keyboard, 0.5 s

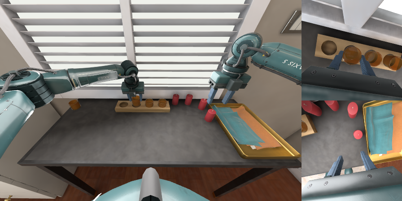R 282 263 335, 0 100 1, 100 0 -1, 55. L -88 359 473, 1 96 28, 100 -1 -1, 51. Base. Head 0 38. Camera 436, 0 62 79, 100 0 0

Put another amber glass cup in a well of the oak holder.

L> f7 x5
